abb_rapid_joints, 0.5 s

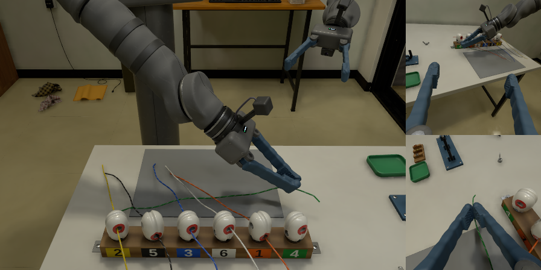R joints 90 -1 -136 58 22 8 -93, 706 142 67, 41 67 -62, 85 -52 0, 0. L joints 112 101 -146 119 0 24 -132, 444 334 161, 68 -68 -27, -71 -71 0, 124. Camera 1130 -154 520, -79 23 -57, 28 96 0
T_ROB_R: MoveAbsJ [90.0,-1.0,-136.0,58.4,21.6,8.1,-92.7], vmax, fine, tool0;
T_ROB_R: g_MoveTo 0.0;
T_ROB_L: MoveAbsJ [112.4,101.1,-146.5,119.3,0.0,24.4,-132.0], vmax, fine, tool0;
T_ROB_L: g_MoveTo 124.0;

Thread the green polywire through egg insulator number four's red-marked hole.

T_ROB_R: MoveAbsJ [91.0,4.7,-129.3,72.0,26.6,-12.9,-86.7], vmax, fine, tool0;
T_ROB_L: MoveAbsJ [112.5,101.1,-146.5,119.3,0.0,24.4,-132.0], vmax, fine, tool0;
